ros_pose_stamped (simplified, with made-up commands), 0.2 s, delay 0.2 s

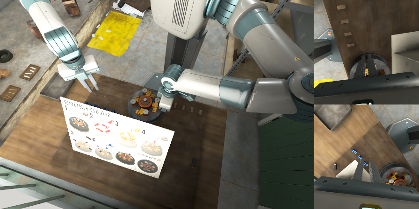R 600 -99 163, 0 0 -100, -87 50 0, 20. L 454 207 82, 2 -4 -100, 95 32 0, 9. Base. Camera 729 333 746, -37 -23 -90, -59 81 3
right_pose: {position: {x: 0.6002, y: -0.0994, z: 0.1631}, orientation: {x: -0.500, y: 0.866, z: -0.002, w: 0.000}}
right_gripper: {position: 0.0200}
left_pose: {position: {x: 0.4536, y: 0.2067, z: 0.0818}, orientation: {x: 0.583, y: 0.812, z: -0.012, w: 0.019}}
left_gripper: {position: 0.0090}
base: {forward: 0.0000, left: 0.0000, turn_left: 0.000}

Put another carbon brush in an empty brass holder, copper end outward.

right_pose: {position: {x: 0.6007, y: -0.1003, z: 0.1628}, orientation: {x: -0.500, y: 0.866, z: -0.001, w: 0.000}}
left_pose: {position: {x: 0.4598, y: 0.1896, z: 0.0825}, orientation: {x: 0.583, y: 0.812, z: 0.003, w: -0.001}}
left_gripper: {position: 0.0005}
base: {forward: 0.0000, left: -0.0001, turn_left: 0.000}
